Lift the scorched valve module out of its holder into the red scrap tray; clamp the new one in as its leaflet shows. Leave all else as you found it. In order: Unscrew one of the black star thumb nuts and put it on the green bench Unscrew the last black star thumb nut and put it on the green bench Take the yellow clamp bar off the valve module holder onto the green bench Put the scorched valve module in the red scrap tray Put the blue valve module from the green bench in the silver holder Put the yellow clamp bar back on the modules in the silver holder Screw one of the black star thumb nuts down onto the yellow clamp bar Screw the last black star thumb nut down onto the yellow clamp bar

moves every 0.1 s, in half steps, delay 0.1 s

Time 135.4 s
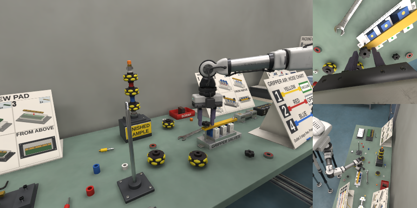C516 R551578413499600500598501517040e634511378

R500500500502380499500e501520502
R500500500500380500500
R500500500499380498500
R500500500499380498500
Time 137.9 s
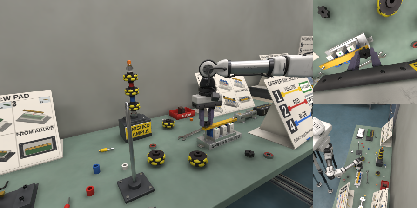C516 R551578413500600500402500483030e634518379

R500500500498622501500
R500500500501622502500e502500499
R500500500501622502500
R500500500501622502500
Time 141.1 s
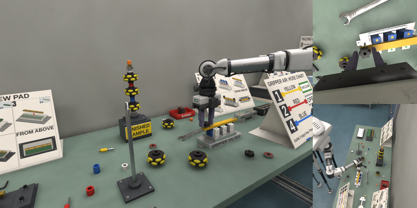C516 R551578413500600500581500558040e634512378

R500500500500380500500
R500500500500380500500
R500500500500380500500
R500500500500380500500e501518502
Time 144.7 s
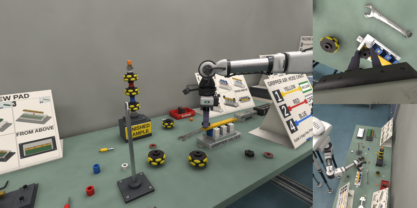C516 R550578413500600500535501594029e634515379

R501500497500614500500
R501500497500612500500e502494499
R501500497500612500500
R501500497500612500500
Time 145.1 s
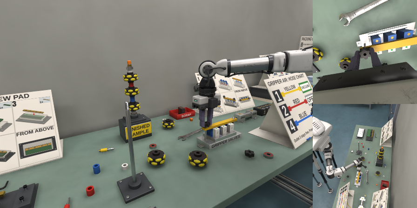C516 R551578414500600500593500538029e634513378

R501500497500614500500
R501500497500614500500
R500500496500612500500
R500500496501604502500
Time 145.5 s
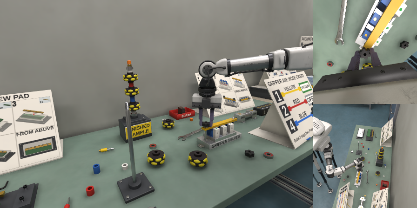C516 R551578414500600500591500458029e633510378

R498500496501568502500e501496497
hold
hold
hold
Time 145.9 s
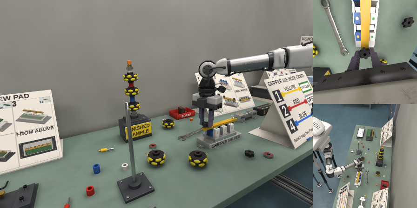C516 R551578414500600500566500425029e633509378

R499500498500500500514
R499500498500500500512
hold
hold
hold
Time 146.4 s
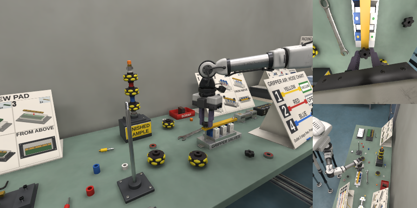C516 R551578413500600500566500425032e633509378

R499500498
hold
hold
R500482500
R504466498500494500500
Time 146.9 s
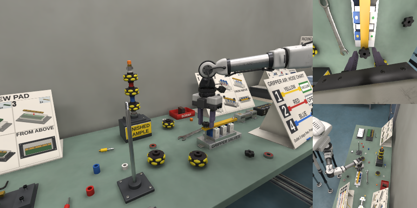C516 R551578413500600500566500425041e633509378

R515462490500468500503
R528470480500440500500
R540484472500416500500
R546494467500402500500
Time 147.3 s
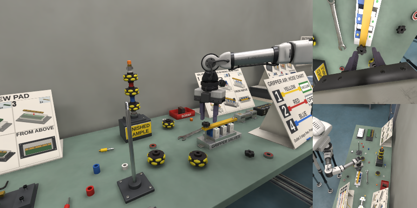C516 R554571411500600500581500442045e636506375

R550500465500396500500
R550502465499396498500e544528459
R548502466499396498500e542528458
R548500466499394498500
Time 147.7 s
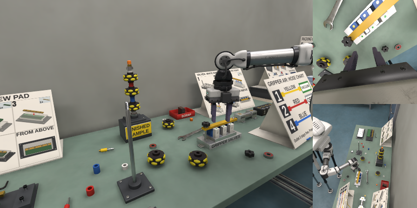C516 R564571404500600500599500511044e646510366

R548500466500394500500
R550502465499396498500
R550502465499396498500
R548506466497396499500
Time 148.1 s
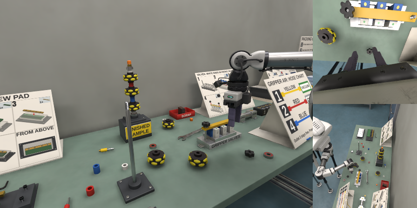C516 R574571397500600501564500577044e654515355

R546524467497398499500
R542546471500408500500
R528570480500440500500
R512584492500472500500
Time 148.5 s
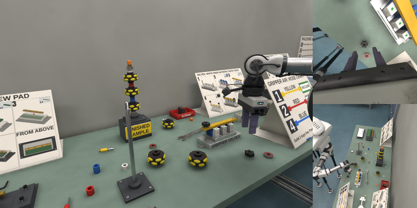C516 R584576390500600500496500600044e661521343

R504572498e500540496
R500548500e499532498
R500524500500500500500e498514501
hold
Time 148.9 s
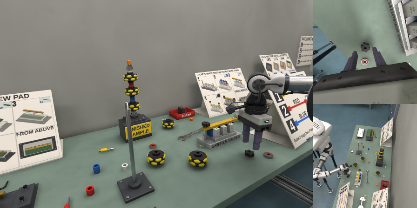C516 R585590389500600500484500599044e662529341

hold
hold
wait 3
R500508500
R500520500
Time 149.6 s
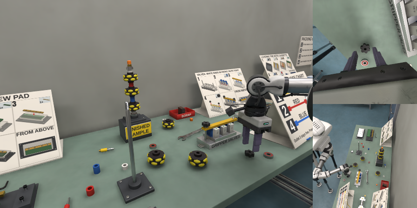C516 R585591389500600500484500599044e662529341

R501530502
R501534502
R501530502
R500524500
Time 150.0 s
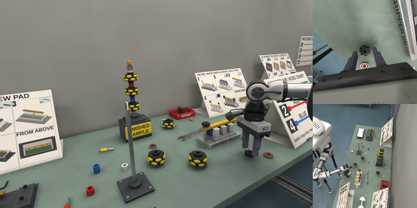C516 R585597389500600500484500599044e662532341

hold
hold
R500500500
R500500500500500500460
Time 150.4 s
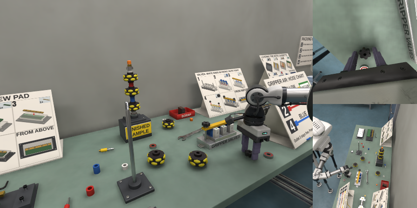C516 R585600389500600500484500599044e662533341

R500500500500500500460
R500500500500500500460
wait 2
R500500500500500500467
hold
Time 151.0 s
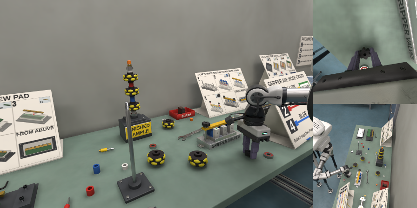C516 R585600389500600500484500599029e662533341

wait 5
R500484500
R500462500
R500434500e501472502
R500414500e501464502
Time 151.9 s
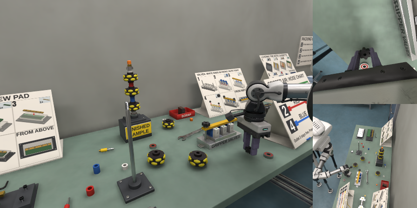C516 R585595389500600500484500599029e662531341

R501402502500496500500
R500404509499488498500
R500430533497458499500
R505460560498426501500
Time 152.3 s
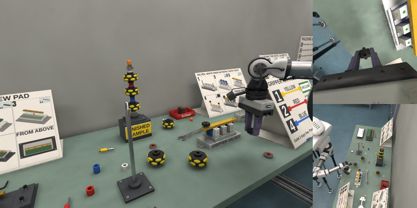C516 R585575391500600501477499597029e662522342

R506484577500408500500
R506496581502400499500
R504500582502398499500
R504500582500398500500
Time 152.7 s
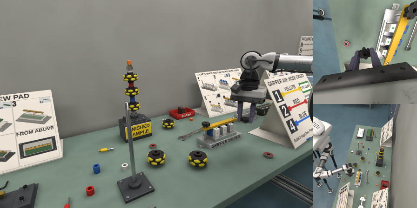C516 R587572406500600500421500561029e658521350

R507498583500398500500
R506498581502396499500
R505500580502400499500
R504502573502408499500
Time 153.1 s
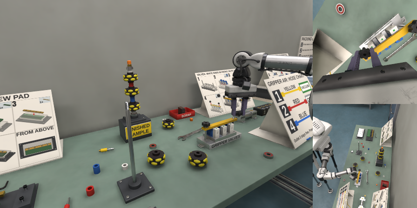C516 R588572424499600499400499491029e652522359

R503508552502436499500
R502516528502464499500
R503512510502486499500
hold
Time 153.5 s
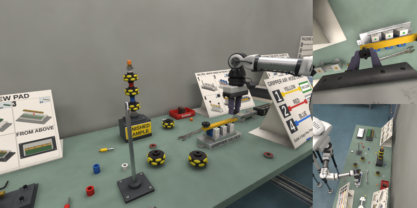C516 R588574433500600500412500452029e648522365

hold
hold
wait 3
R500508500e501512502
R499516498
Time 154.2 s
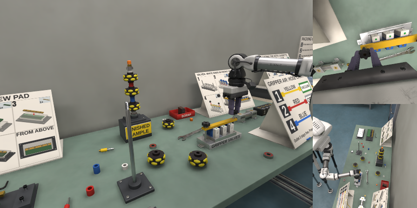C516 R588574433500600500412500452029e648522365

R499518498
R500516500
hold
hold
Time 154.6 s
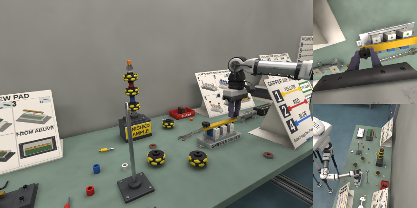C516 R588578433500600500412500452029e648525365

hold
R501502497
R501504497
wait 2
R501504497500548500500
R501504497500598500500
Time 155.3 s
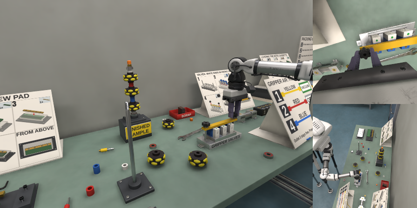C516 R588578433500600500407500463029e648525365

R501504497500622500500
R501504497500624500500e500506500
R501504497501624502500
R501504497501624502500
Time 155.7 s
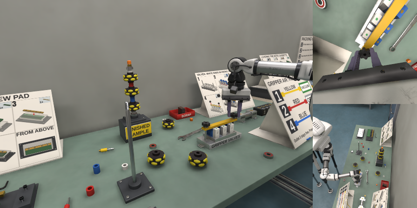C516 R588578433500600500408500539029e648525365

R501504497501624502500
R501504497501624502500
R501504497501624502500
R501504497501624502500
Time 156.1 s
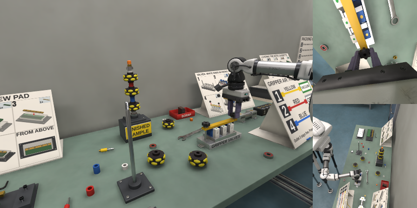C516 R588578433500600500472500596029e648525366

R501504497501624502500e501520497
R501504497501624502500
R501504497503624501500
R501504497503624501500
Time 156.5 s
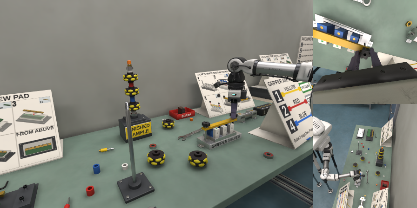C516 R588578433500600499557500582029e647527366

R501504497501624502500
R501504497501624502500
R501504497501624502500
R501504497501616502514e503512496
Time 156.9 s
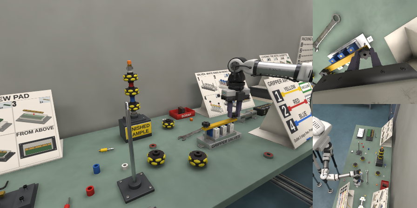C516 R588578433500600500600500506029e648527366

R501504497500574500511
hold
R500502500501506502500
R500500500501494502500
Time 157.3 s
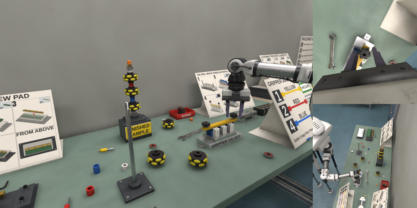C516 R588578433500600500593500464040e648528366

R500500500500456500500
R500500500500416500500
R498498501500396500500
R500498500500394500500
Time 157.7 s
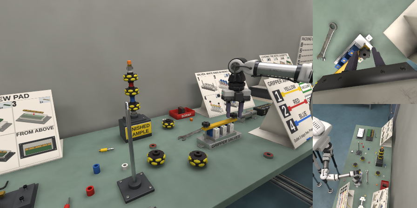C516 R588578433500600500600500503040e648528365

R500500500499392498500
R500500500499392498500e500504500
R500500500500392500500
R500500500500392500500
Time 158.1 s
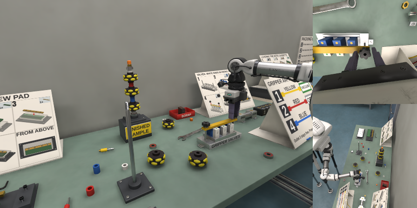C516 R588578433500600500569500573040e648527366

R500498500500392500500
R500500500500392500500
R500500500500392500500
R500500500500392500500
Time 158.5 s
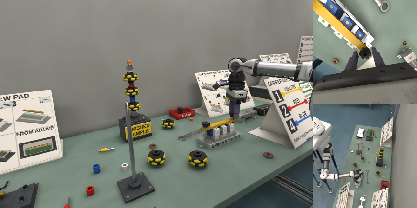C516 R588578433500600500496500600040e648526365

R500500500500392500500
R500500500500392500500
R500498500502392499500e500500500
R500498500502400499460
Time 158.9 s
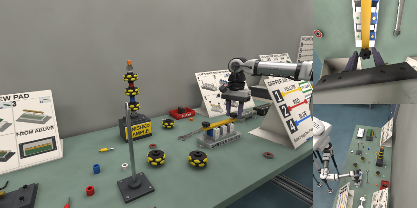C516 R588578433499600500426500568040e648525365

R500500500499436498500
hold
R500500500500496500500
hold
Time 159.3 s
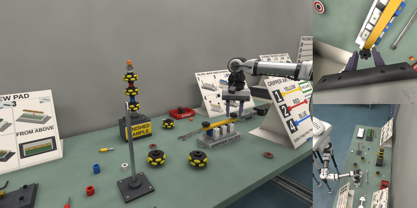C516 R588578433500600500406500535035e648525365

hold
R500500500500510500500
R500500500500550500500
R502500499501594502500
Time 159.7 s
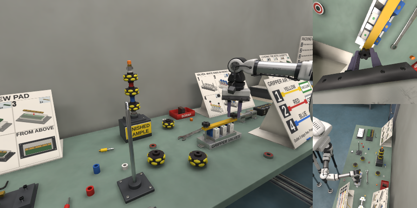C516 R588578433500600500409500541030e648525365

R502500499501618502500
R502500499501622502500
R502500499501622502500
R502500499501624502500
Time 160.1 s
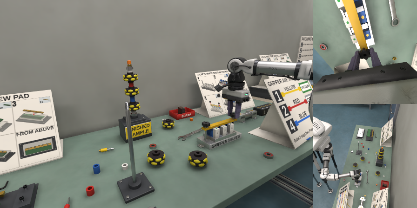C516 R588578433500600500469500595029e648525366

R504500498501624502500
R504500498501622502500
R503500496500622500500
R503500496500624500500
